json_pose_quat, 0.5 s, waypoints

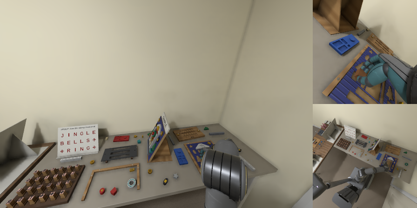R 438 -231 54, -9 11 -99, 100 2 -9, 17, tips 13 26 104, 20 55 105, 5 55 105. Base. Camera 31 143 635, 91 -15 -39, -17 -99 0
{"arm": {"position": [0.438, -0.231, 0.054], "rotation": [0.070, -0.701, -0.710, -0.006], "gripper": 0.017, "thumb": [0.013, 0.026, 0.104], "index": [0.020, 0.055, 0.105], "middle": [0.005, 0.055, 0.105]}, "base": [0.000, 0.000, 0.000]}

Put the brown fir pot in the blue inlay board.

{"arm": {"position": [0.438, -0.230, 0.044], "rotation": [0.072, -0.692, -0.718, -0.009], "gripper": 0.002, "thumb": [0.015, 0.041, 0.098], "index": [0.019, 0.048, 0.103], "middle": [0.005, 0.046, 0.102]}}
